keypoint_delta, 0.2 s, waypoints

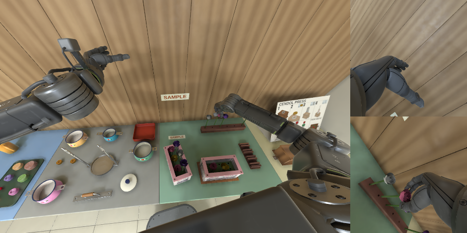R 277 533 499, 29 96 3, -22 3 97, 30, tips 13 17 105, 20 59 105, 5 60 106, -8 34 54, -18 33 49. L -181 134 375, 55 3 83, 84 -1 -55, 81, tips 13 10 103, 18 -89 104, 3 -90 105, -11 -90 102, -24 -88 86. Base. Camera 726, 0 75 67, 100 0 0

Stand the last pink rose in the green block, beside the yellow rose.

R503476474504500521489499507t500502500i500499500m500499500r500500500l500500500 L500500500 B500500500
